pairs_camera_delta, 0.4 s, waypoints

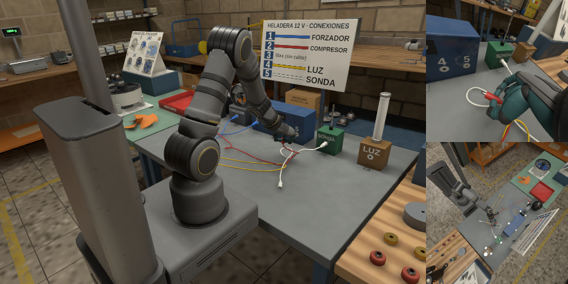R 265 3 1065, 4 62 78, 98 14 -17, 3, tips 15 27 91, 16 47 92, 6 37 53. Base. Camera 573, -9 -89 -46

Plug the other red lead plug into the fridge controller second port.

position x=-1 y=+0 z=+1 rotation rx=+0.1 ry=-0.1 rz=+0.1 grip=-3 thumb thumb_x=+1 thumb_y=+5 thumb_z=-2 index index_x=+1 index_y=-6 index_z=-4 middle middle_x=+0 middle_y=+0 middle_z=+0 | base forward=+1 left=+72 turn_left=-0.1
